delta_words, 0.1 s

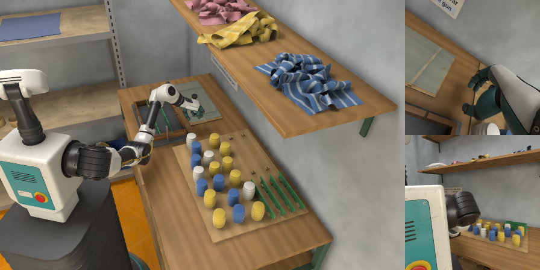R -43 1007 1310, 11 99 6, 96 -12 26, 34, tips 16 22 125, 24 72 125, 6 71 125, -10 40 66, -21 39 60. Base. Camera 1116, 0 65 76, 100 0 0

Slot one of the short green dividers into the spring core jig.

R right 44 near 39 ccw 1 open 1t500500500i500500500m500500500r500500499l500500500 B500500500
